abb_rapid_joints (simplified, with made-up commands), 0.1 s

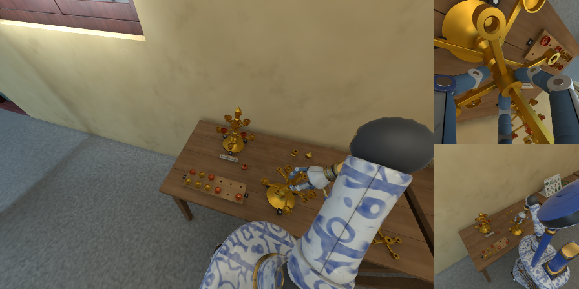R joints -4 35 -26 115 49 63 -154, 439 9 173, -8 52 -85, -13 84 53, 38, tips 0 -34 147, 22 9 145, -21 8 145. Torso joints 545. Base. Camera 8 185 828, 57 28 -78, 44 -90 0
MoveAbsJ [-4.5,34.7,-26.3,114.7,49.1,62.8,-153.5], v10, fine, tool0;
g_MoveTo 38.2;
Set_thumb [0.0,-34.4,146.9];
Set_index [22.4,8.5,145.2];
Set_middle [-21.4,8.2,145.1];
Set_torso [545.4];
Set_base [0.0,0.0,0.0];

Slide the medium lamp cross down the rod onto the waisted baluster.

MoveAbsJ [-4.3,34.3,-26.6,114.4,48.5,63.4,-153.2], v20, fine, tool0;
g_MoveTo 41.4;
Set_thumb [0.0,-37.4,146.9];
Set_index [22.7,9.2,145.0];
Set_middle [-21.8,9.1,144.9];
Set_base [0.0,-0.1,0.0];
